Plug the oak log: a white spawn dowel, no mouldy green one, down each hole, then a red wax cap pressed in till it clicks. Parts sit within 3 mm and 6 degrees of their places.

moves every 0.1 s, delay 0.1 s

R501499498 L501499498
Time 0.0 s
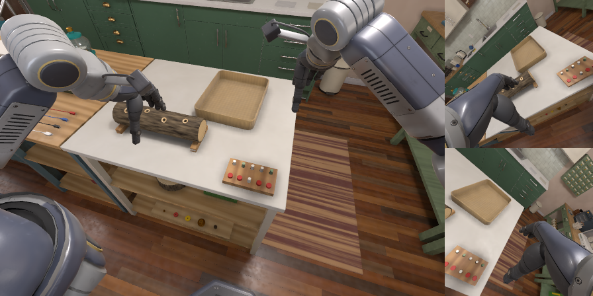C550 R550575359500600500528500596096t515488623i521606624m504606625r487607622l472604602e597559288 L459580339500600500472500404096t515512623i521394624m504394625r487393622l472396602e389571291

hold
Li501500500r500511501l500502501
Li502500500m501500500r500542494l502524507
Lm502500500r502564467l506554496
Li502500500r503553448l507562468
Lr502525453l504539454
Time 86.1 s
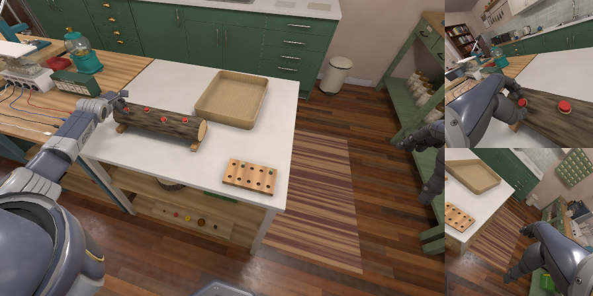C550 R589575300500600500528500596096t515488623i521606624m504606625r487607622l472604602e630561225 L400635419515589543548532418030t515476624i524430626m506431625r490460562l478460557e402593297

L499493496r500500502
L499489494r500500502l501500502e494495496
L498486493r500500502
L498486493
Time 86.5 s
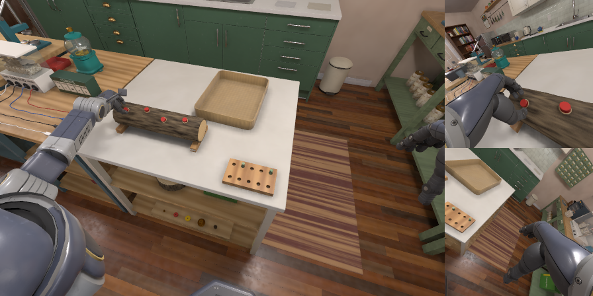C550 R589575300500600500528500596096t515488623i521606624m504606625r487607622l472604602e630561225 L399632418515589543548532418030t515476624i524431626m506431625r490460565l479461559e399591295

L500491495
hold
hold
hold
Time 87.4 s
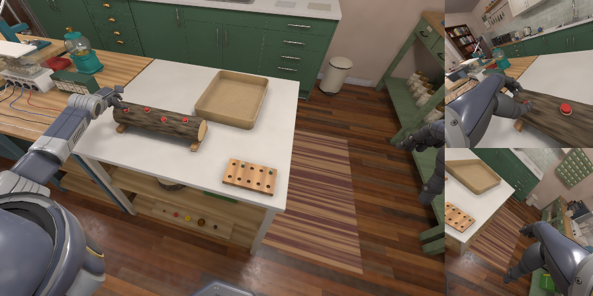C550 R589575300500600500528500596096t515488623i521606624m504606625r487607622l472604602e630561225 L399629416515589543548532418039t552455619i526399624m507405630r490460587l478462568e398591294

Lt496451461i500474481r493404498l480422513
Lt487471478i500491492r498440477l484439489
Lt494490492i499501501m499496495l494474485
Lt497506506i493522517m499521514r501502501l498494495
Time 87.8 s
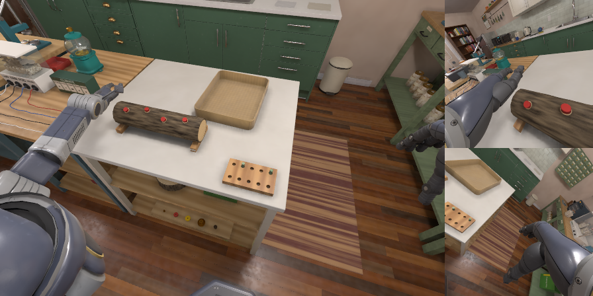C550 R589575300500600500528500596096t515488623i521606624m504606625r487607622l472604602e630561225 L399629416515589543548532418029t560399575i526360601m505349605r482357601l458384592e398591294

Lt493521513i490555528m499569519r503550521l502516509
Lt481535512i493581521m501599488r506592502l512558510
Lt469545501i498571507m502583459r507592464l519577480
Lt471538494i500542497m502541455r505555451l517559460
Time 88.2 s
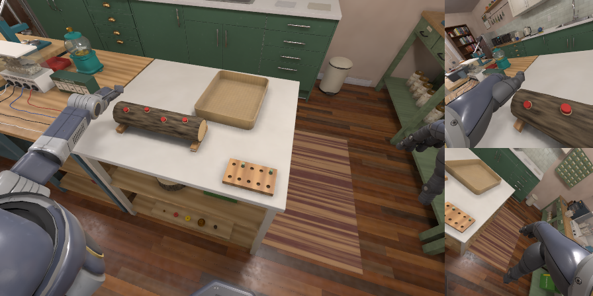C550 R589575300500600500528500596096t515488623i521606624m504606625r487607622l472604602e630561225 L399629416515589543548532418000t547423588i517424629m504435614r486427616l465419603e398591294

Li500514497r502516466l510524461
Lt490511496i500503499m501502493
Lt497503499i500503499m500499496r500500494l501500495
L500503500t498502498i500502500m500500496r500499495
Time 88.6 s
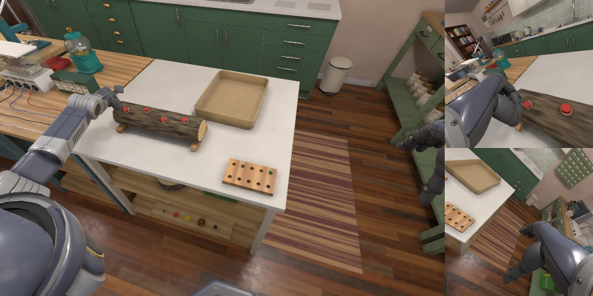C550 R589575300500600500528500596096t515488623i521606624m504606625r487607622l472604602e630561225 L399629416515589543548532418000t523454582i517450625m506457578r490461571l477462561e398591294

L500509502499499501500i500501500
L501512503498499502500
L502510503
L502508503
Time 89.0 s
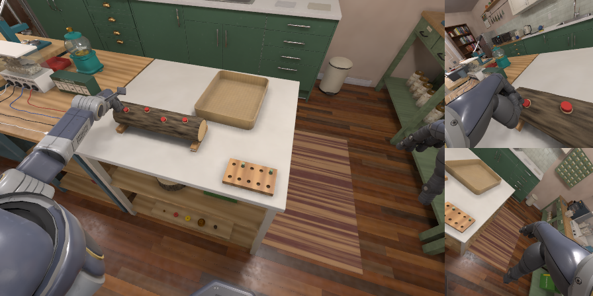C550 R589575300500600500528500596096t515488623i521606624m504606625r487607622l472604602e630561225 L399633418514590542548531418000t521456580i517452625m506456575r490459566l478462560e400592296

L501507503
L502508503
L502512503
L503515504
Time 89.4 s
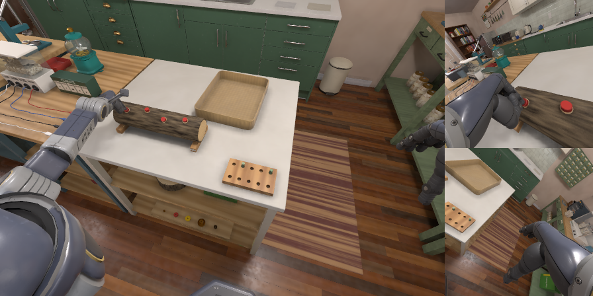C549 R589575300500600500528500596096t515488623i521606624m504606625r487607622l472604602e630561226 L399635420513589543548532418000t521456580i518454624m506456575r490459566l478462560e402592298

L503518505i499496501
L504520505
hold
L505515500i499492503
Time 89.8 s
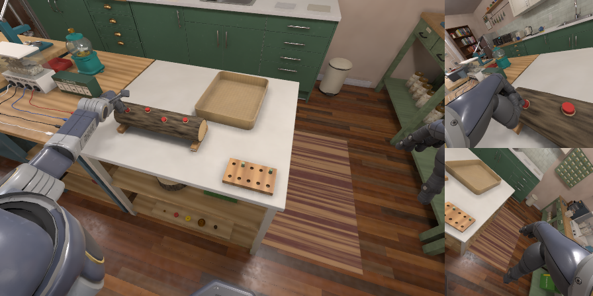C549 R589575301500600500528500596096t515488623i521606624m504606625r487607622l472604602e630561227 L398635422513589544549533419000t521456580i518457622m506456575r490459566l478462560e403592301

L503505496i498491503
L501495493i499492503e492497492
L499486491i499493502e490494491
L498483491i500499501e492495492
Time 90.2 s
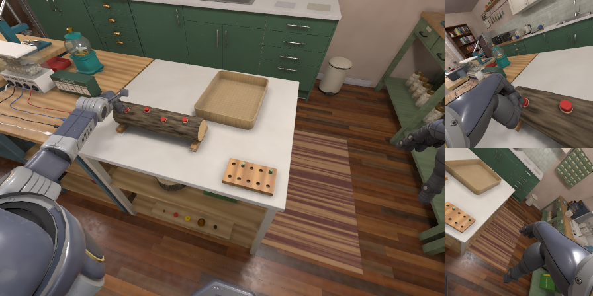C550 R589575301500600500528500596096t515488623i521606624m504606625r487607622l472604602e630561225 L399634418513590542548531418000t521456580i517449626m506456575r490459566l478462560e400591295

Li500504499
L500496496
hold
hold
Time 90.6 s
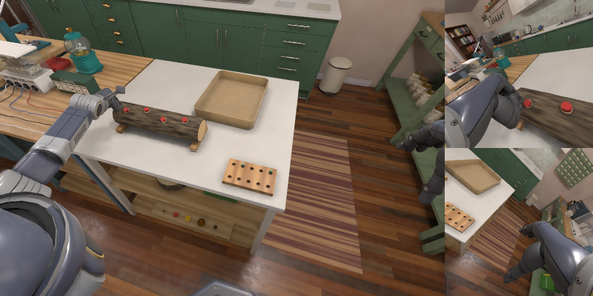C550 R589575300500600500528500596096t515488623i521606624m504606625r487607622l472604602e630561225 L398630416513590542548531418000t521456580i517450625m506456575r490459566l478462560e399591295

Li500501500
L502498499
L508495499497500501500
L516492499493501502500
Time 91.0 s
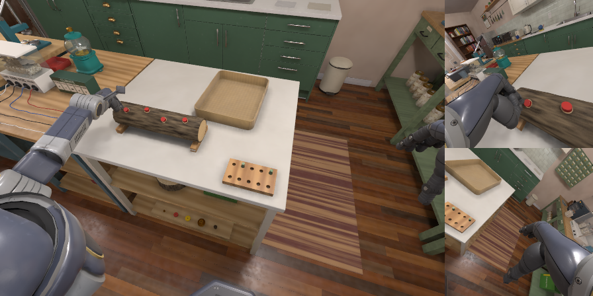C550 R589575300500600500528500596096t515488623i521606624m504606625r487607622l472604602e630561225 L399630416513590542548531418000t521456580i517452625m506456575r490459566l478462560e399591294

L525491501490502504500
L531493503488503505500
L534496504487503505500e512480527
L533498504487503505500
